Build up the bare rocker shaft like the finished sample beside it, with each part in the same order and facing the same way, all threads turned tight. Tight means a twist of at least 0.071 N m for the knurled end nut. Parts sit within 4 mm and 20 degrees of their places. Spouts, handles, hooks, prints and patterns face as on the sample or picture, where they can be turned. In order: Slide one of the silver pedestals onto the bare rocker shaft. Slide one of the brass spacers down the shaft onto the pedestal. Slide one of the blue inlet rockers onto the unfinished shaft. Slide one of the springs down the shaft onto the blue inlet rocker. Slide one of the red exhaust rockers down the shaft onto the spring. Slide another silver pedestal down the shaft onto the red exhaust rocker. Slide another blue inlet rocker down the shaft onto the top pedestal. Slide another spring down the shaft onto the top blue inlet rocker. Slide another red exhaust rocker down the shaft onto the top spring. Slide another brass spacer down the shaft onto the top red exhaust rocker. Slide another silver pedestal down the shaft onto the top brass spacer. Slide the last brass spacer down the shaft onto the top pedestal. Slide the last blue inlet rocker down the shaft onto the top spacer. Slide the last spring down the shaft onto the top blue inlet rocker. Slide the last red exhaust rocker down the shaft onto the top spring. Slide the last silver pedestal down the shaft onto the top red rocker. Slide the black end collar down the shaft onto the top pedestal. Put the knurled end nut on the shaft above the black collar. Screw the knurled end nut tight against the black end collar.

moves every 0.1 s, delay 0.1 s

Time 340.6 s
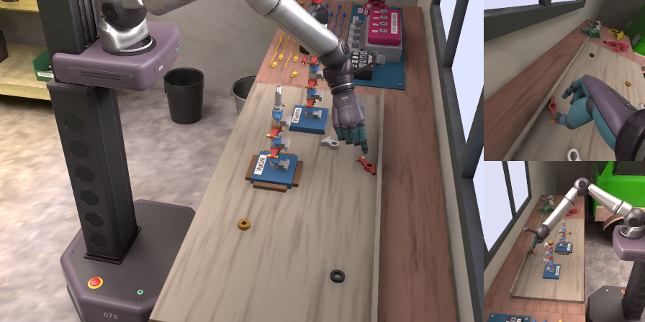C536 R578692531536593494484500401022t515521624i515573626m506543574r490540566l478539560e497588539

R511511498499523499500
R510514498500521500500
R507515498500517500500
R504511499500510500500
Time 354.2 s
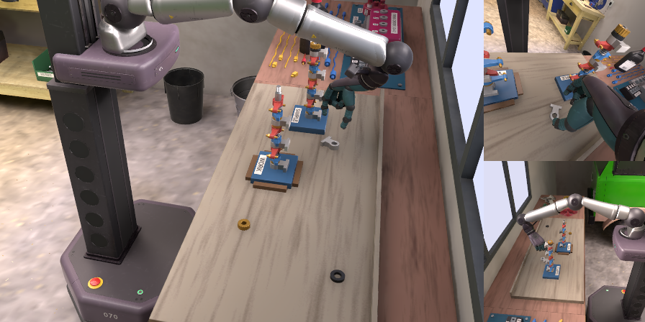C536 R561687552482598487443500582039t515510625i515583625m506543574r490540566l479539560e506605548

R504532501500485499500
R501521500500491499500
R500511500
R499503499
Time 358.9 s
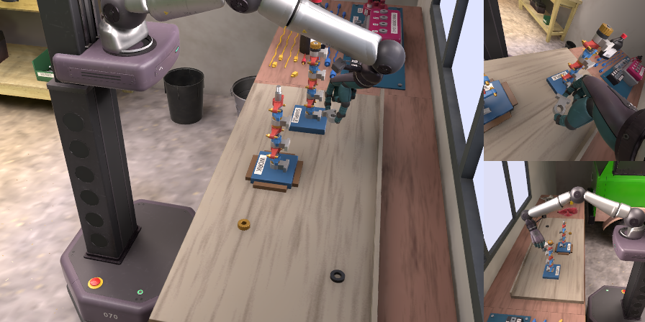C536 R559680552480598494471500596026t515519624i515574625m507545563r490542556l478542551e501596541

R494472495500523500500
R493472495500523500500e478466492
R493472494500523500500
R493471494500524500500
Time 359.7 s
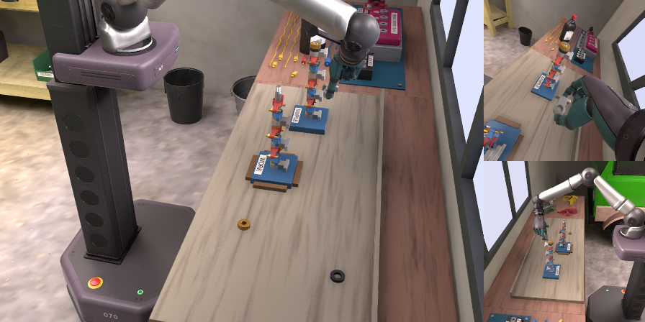C536 R555660548480598506528500596026t515519624i515574625m507545563r490542556l478542551e483572534

R487467490501523500500
R485466488500523500500
R483465486500523500500
R480464485500523500500
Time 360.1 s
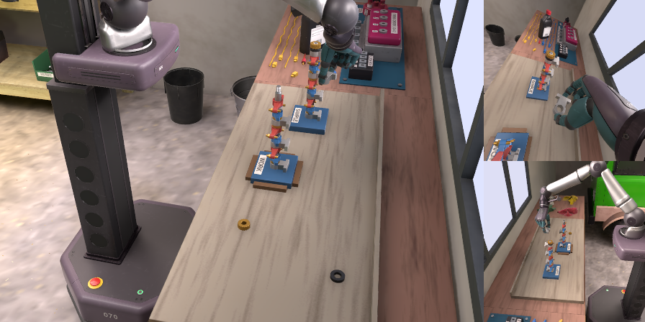C536 R551649545483598512554500584026t515519624i515574625m507545563r490542556l478542551e472560535

R478465483500523500500
R476468482500523500500
R475472481500524500500
R474478481500524500500
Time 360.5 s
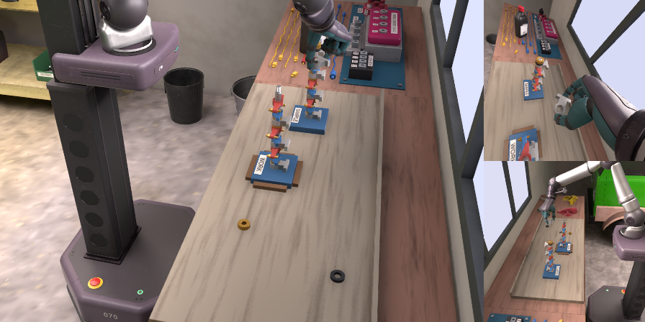C536 R544637539487598516576500565026t515519624i515574625m507545563r490542556l478542551e459549541

R474484481500523500500
R475490482500523500500
R477495483500523500500
R478500484500523500500
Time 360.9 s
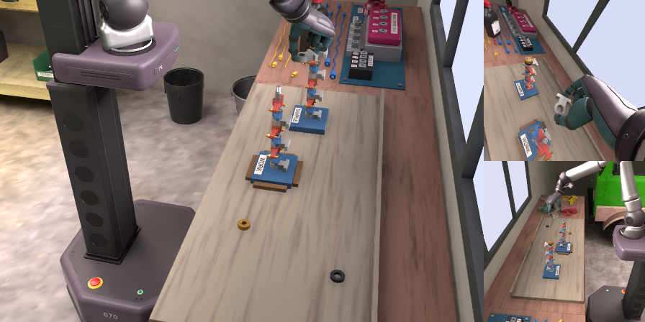C536 R535631532492598519591500540026t515519624i515574625m507545563r490542556l478542551e448541548

R479505485500523501500
R480508487500523500500
R482512488500524500500
R483515490500524500500
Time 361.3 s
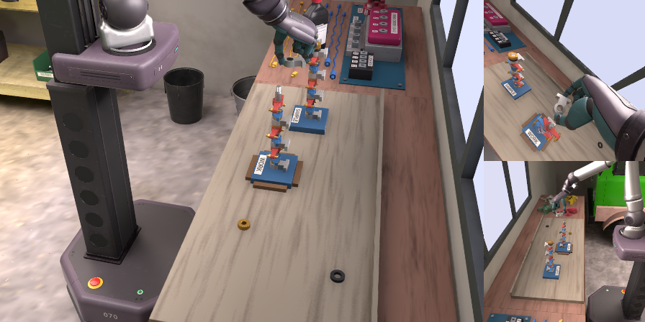C536 R529632527497598521599500513026t515519624i515574625m507545563r490542556l478542551e441538554

R486518492500522500500
R489520494500519500500
R492517496500514500500
R495510498
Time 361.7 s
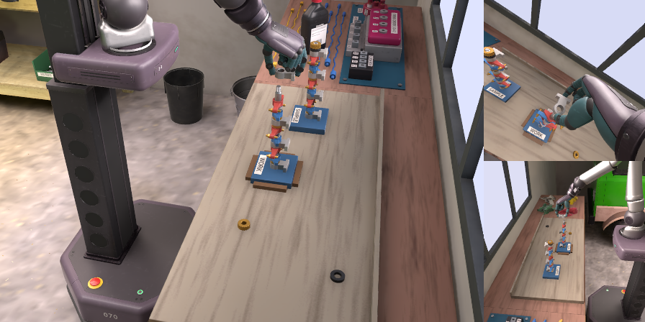C536 R524638524503598521599500485026t515519624i515574625m507545563r490542556l478542551e439536558

hold
hold
R499499500
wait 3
R500500500
hold
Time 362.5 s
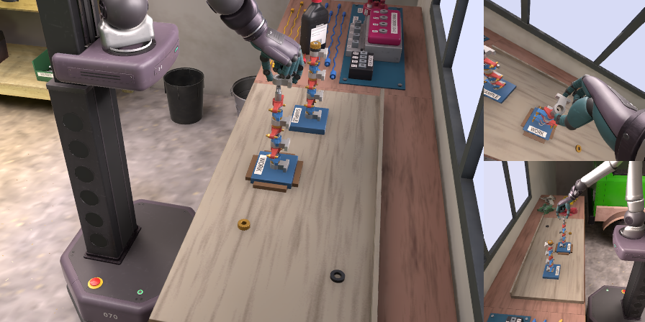C536 R523641523505598521598500479026t515519624i515574625m507545563r490542556l478542551e439536558

hold
hold
R499503501
R499507501
R499512501
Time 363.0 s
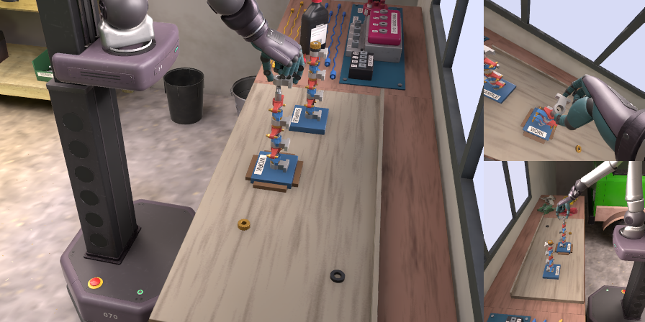C536 R523641523505598521598500479026t515519624i515574625m507545563r490542556l478542551e439536557

R499514500
R499516500
R499517500
R499515500
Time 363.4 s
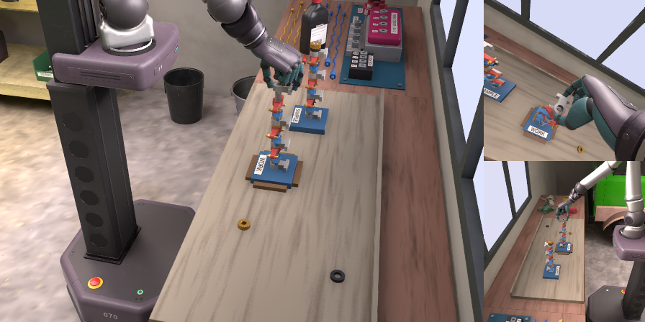C536 R523646523505598521598500479026t515519624i515574625m507545563r490542556l478542551e440537554

R499511500
R499508500
R499506501
hold
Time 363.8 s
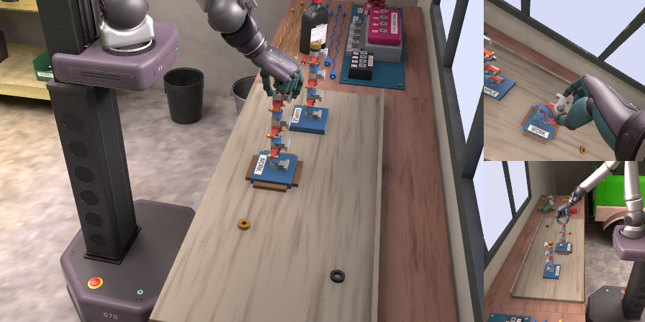C536 R523651523504598521598500479026t515519624i515574625m507545563r490542556l478542551e442539550

hold
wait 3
Rt501515497i501485497r499501500
Rt501506500i500496501m500499501
Rt500489502i500512502m500499505r500499502l500500501
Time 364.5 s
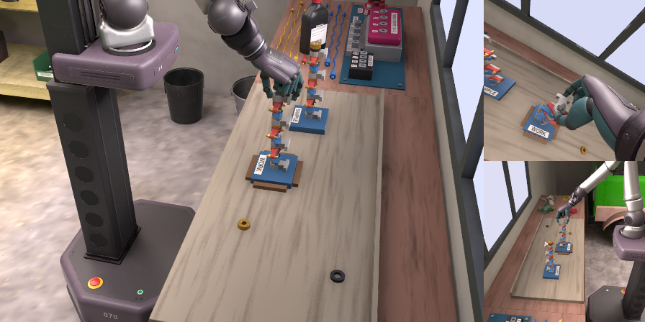C536 R523652523505598521598500479026t515519624i515574625m507545563r490543556l478542551e442539550

Rt500475500i500526499m500500506r500499503
Rt500473498i500529497m500500506r500499505l501497505
Rt500481497m500500506r500499504l501498505
Rt500490498m500499505r500497504
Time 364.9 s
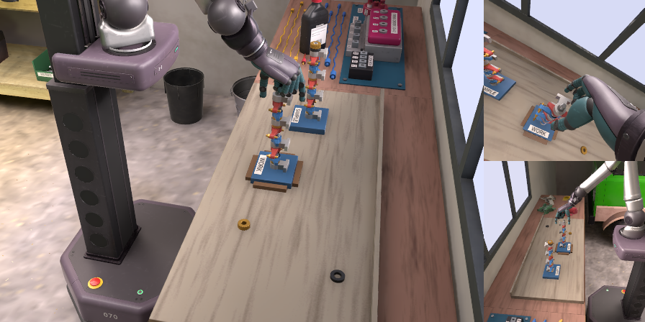C536 R523652523505598521598500479059t515498625i515598626m507545569r490542559l478541553e442539550

Rr500498504l500500502
Rl500500502
R500496499t500515501i500489502r500501503l501500503
R500489497t500511501i500488501
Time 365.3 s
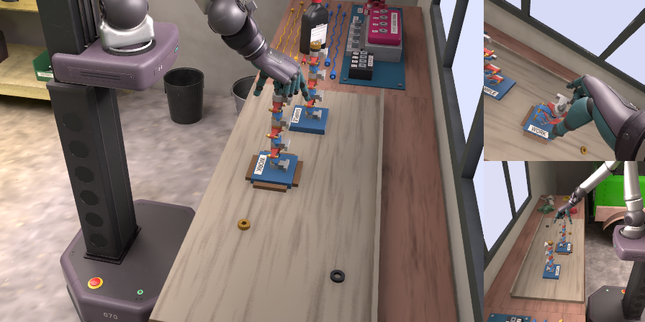C536 R523652523505598521598500479072t515488623i515605624m507544574r490539564l478539557e442539550

R502484489t500512500i500488501
R505482479500502500500t500508495i500494498
R509487465500504500500t500511489i500491489
R512494454500505500500t501512483i501489483
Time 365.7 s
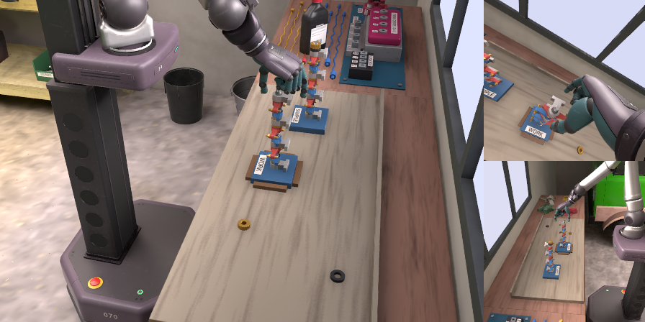C536 R524647520505598520598500478048t515504624i515590626m507544574r490540566l479539559e442539551

R514505446500506500500t501510487i501490485
R514514442500507500500t500505493i500498493
R515522443500508500500t500503498i500497498
R514528445499509500500t500502499i501497498r500500499
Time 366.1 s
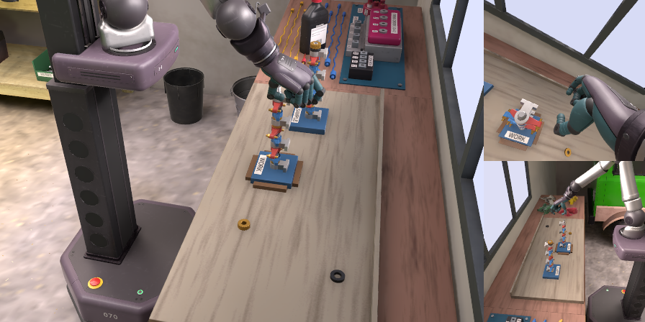C536 R530648502506598521596500472029t516517607i516577609m507544574r490540566l479539559e448544543

R513532447499509500500t500501499i500498499r500500499
R512534449499509499500r500499500
R512536450499509499500r500500501
R512537450499509499500
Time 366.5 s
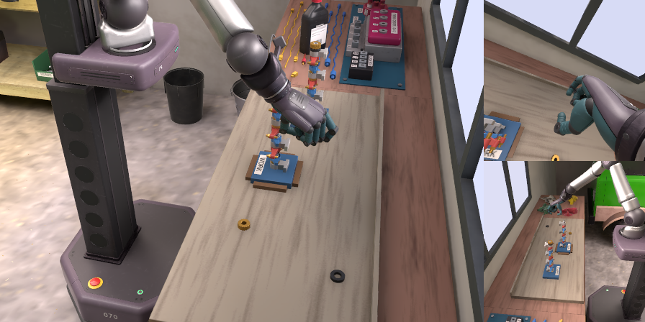C536 R535659483508598520592501462026t516519606i516575607m507544574r490540566l479539559e456554530

R512537450500509500500
R512537450500509500500
R511537451499510500500e524546477
R511539452499510499500e523549480
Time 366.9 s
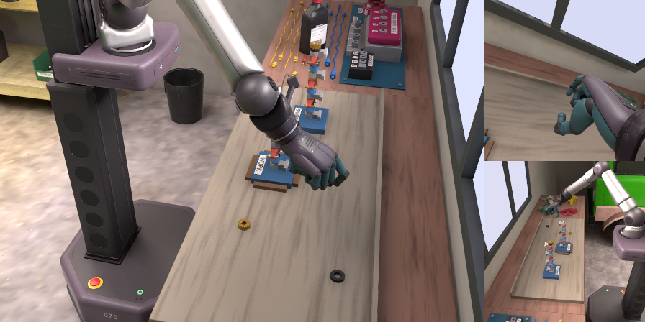C536 R540672464510598519588501452026t516518606i516576608m507544574r490540567l479539559e463569519

R511540455499511499500e522552482
R511543457499511499500
R511542463499511500500
R509540469499510500500
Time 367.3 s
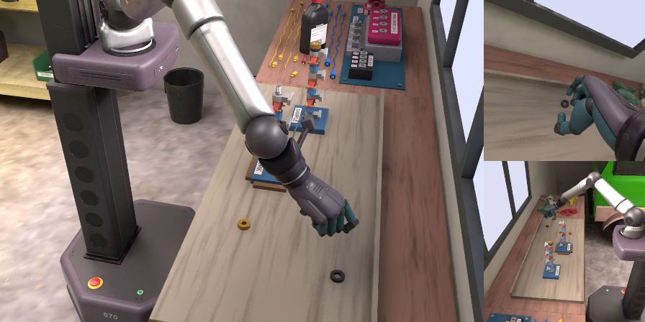C536 R544687448512598517581500441026t516518606i516576608m507544574r490540567l479539560e471587512

R507535478499508500500
R504528486499506499500
R502519493
hold
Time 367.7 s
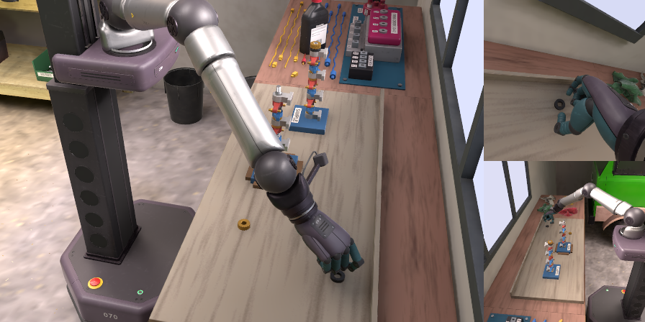C536 R547700438514598516575500433026t516518606i516576608m507544574r490540567l479539560e476604509

hold
hold
R499499501500500500500
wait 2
R503504498
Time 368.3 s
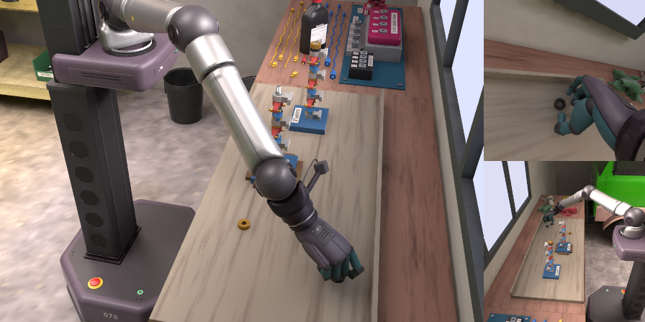C536 R547703437514598515574500432026t516518606i516576608m507544574r490540567l479539560e476607508

R506509496
R506515497
R503516499t501504500i501495500
R500514501
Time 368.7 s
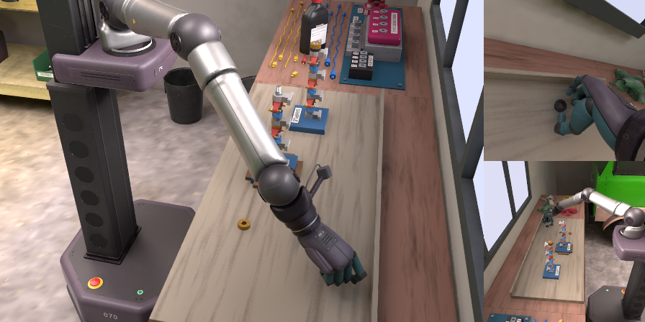C536 R549706436514598515574500433026t516518606i516576608m507544574r490540567l479539560e477612508

R499510501i501495500
R499506501t500502500i500496500
hold
Rt500503500
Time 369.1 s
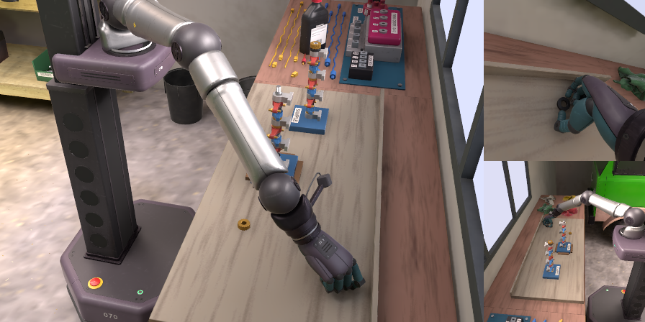C536 R549710436514598515574500432019t517522606i517569608m507544574r490540567l479539560e477616508

Rt499501500i500498499r500500499
Rt500502500i501497499m500500497r500500497l500500498
Rl500500497
Rt500502500i500498500m500500497r500500497
Rt500502500i500498500m500500497r500500497l500500498
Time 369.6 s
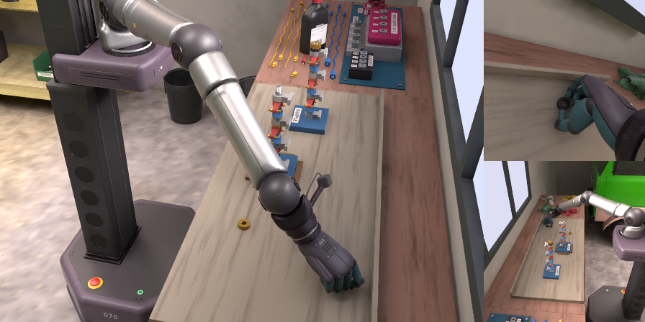C536 R549710436514598515574500432016t517524606i518566607m507544572r490540564l479539558e477616508

Ri500497500m500500497l500501498
Rt500502500r500501498
Rl500501499
R499499502i501497499m500500499r500501499
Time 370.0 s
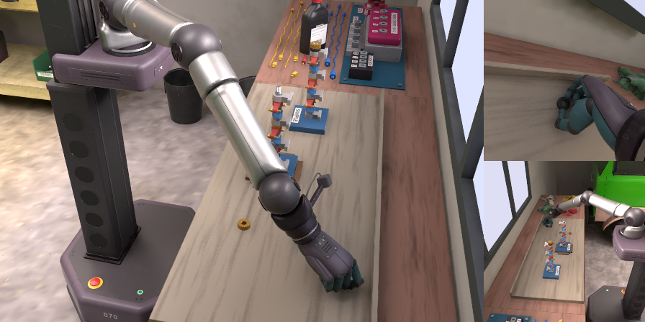C536 R549710436514598515574500432014t518526606i517566608m507544568r490540561l478540555e477616508

R499492503r500501499
R499483504500499500500
R498470508500498500500i500497499
R496462514500496500500
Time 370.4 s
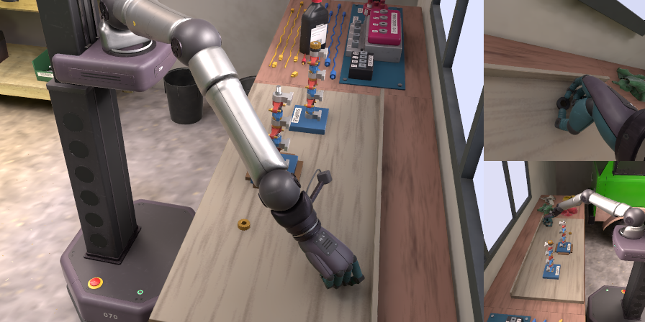C536 R549707437514598515574500433014t518526606i518566608m507544567r490542560l478541555e477613508

R494455524500492500500m500500501
R492452533500489500500
R491451540500486500500
R489453545500485500500
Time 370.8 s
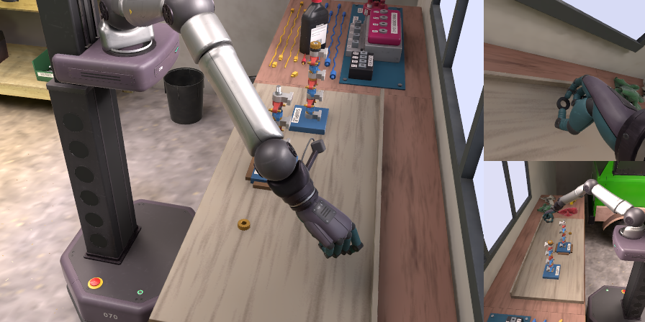C536 R547692445513598516580500440014t518526606i517566608m507544568r490542560l478541555e474596510

R488456549500483501500e483448516
R488458551500483501500e483451519
R488459552501482500500e482455520
R487460552501483500500t499501499
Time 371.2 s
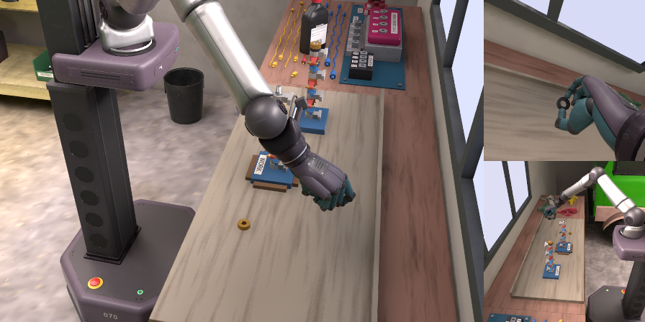C536 R543677462509598518590500457014t518526606i517566608m507544568r490542560l478541555e467577515

R485460552501482500500m500500499
R484461553501483500500
R482465554501484500500
R480469556501486500500
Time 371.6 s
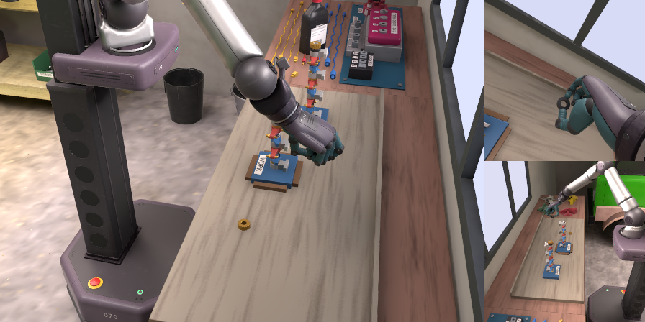C536 R538663480505598520597499477014t517526606i517566608m507544567r490542560l478541555e459562523

R479473557500488501500
R479475558500489501500
R479477558500490501500
R479478557501491500500
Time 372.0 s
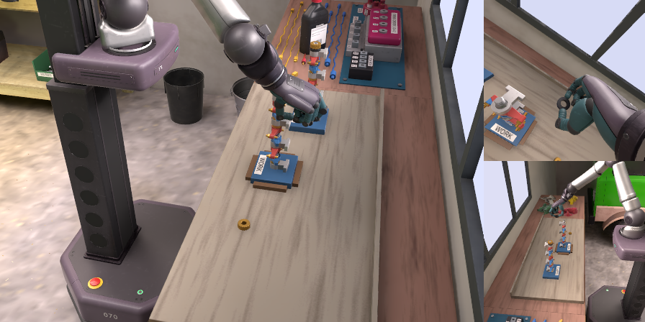C536 R530653500502598520600500492014t517526606i517566608m507544567r490542560l478541555e451550533

R480481553501492500500
R482484547501493500500
R486489538500494500500
R489493528500495500500
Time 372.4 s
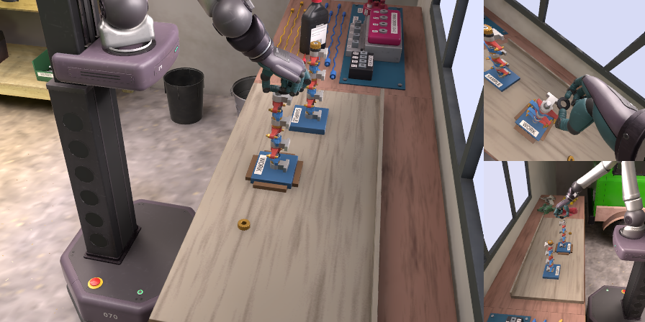C536 R523647518500598520600500501014t517526606i517566608m507544567r490542560l478541555e444541545

R493496516
R496498507
R499499502501500500500
hold
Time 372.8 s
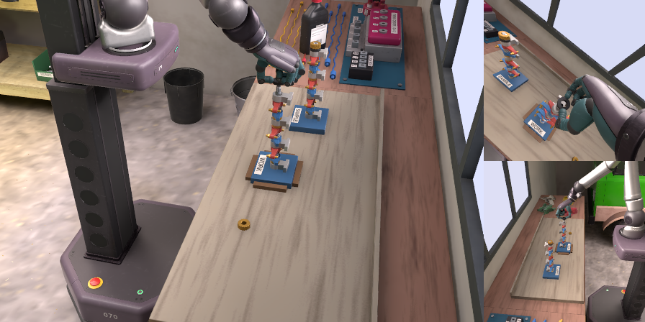C536 R521646524499598520600500504014t517526606i517566608m507544567r490542560l478541555e441539550

hold
R499503500
R498507500
R498511500
